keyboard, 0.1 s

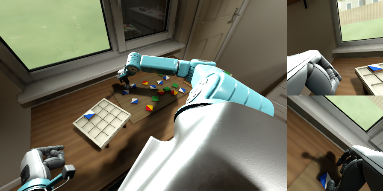R -122 464 525, -6 100 -6, -54 2 84, 27, tips 16 18 107, 16 76 108, 6 43 74. L -280 402 132, 1 77 64, 89 29 -36, 0, tips 21 -44 80, 18 -47 124, 6 -43 74. Base. Head -57 47. Camera 1338, 0 73 69, 100 0 0

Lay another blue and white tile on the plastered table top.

R> d11 f14 w18 i1 e2 l1
